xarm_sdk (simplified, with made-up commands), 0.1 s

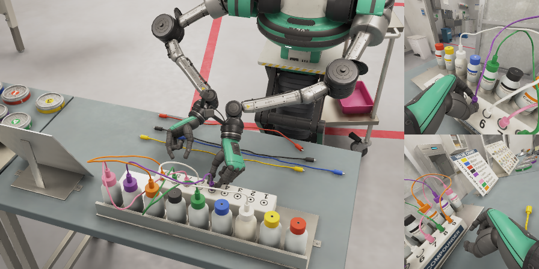R 506 -283 59, 82 28 -50, 33 -94 1, 15, tips 14 26 125, 15 68 126, 6 44 74, -10 40 66, -21 39 60. L 617 -131 84, 47 -42 -78, -66 -75 0, 2, tips 16 -34 124, 16 -58 126, 6 -44 65, -10 -43 57, -22 -42 52. Base. Camera 1526 182 1072, -72 -27 -64, -33 94 -3
right.set_servo_cartesian([505.7, -283.0, 59.2, 179.4, -59.9, 19.8])
right.set_gripper_position(132)
right.move_thumb(14.4, 25.9, 124.6)
right.move_index(14.8, 67.8, 125.7)
right.move_middle(6.4, 43.6, 74.1)
right.move_ring(-9.9, 40.2, 65.7)
right.move_little(-21.0, 38.8, 59.8)
left.set_servo_cartesian([616.7, -131.4, 83.9, -180.0, -39.0, -41.3])
left.set_gripper_position(22)
left.move_thumb(16.3, -33.8, 124.2)
left.move_index(15.9, -58.5, 125.9)
left.move_middle(6.4, -44.1, 64.5)
left.move_ring(-10.1, -42.9, 57.1)
left.move_little(-21.7, -41.9, 51.6)
base.move(0.0, 0.0, 0.0)

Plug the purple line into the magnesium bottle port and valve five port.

right.set_servo_cartesian([506.0, -282.8, 58.9, 179.5, -59.8, 19.5])
right.set_gripper_position(127)
right.move_thumb(14.5, 25.8, 124.6)
right.move_index(14.5, 66.7, 125.6)
right.move_middle(6.2, 43.0, 73.7)
right.move_ring(-10.0, 40.5, 65.3)
right.move_little(-20.6, 38.8, 59.8)
left.set_servo_cartesian([616.7, -131.5, 82.5, -180.0, -38.9, -41.3])
left.set_gripper_position(0)
left.move_thumb(16.3, -45.8, 121.3)
left.move_index(17.9, -46.5, 121.9)
left.move_middle(6.4, -45.1, 63.5)
left.move_ring(-10.7, -43.3, 56.7)
left.move_little(-21.3, -41.9, 51.7)
base.move(0.0, -0.1, 0.0)
